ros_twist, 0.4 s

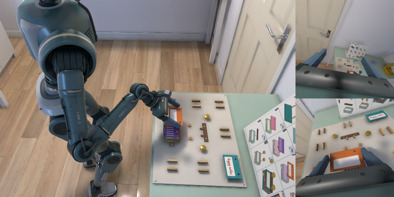R 419 -297 75, 70 -26 -66, -35 -94 -1, 99. L 436 99 561, 72 -60 -36, -54 -80 27, 110. Base. Camera 105 -922 915, 19 66 -73, 95 -30 -1

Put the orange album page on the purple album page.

right_twist: {linear: {x: -0.089, y: -0.051, z: -0.017}, angular: {x: 0.00, y: 0.00, z: 0.00}}
right_gripper: {position: 0.095}
left_twist: {linear: {x: 0.000, y: 0.000, z: 0.000}, angular: {x: 0.00, y: 0.00, z: 0.00}}
left_gripper: {position: 0.110}
cmd_vel: {linear: {x: 0.000, y: 0.000}, angular: {z: 0.000}}
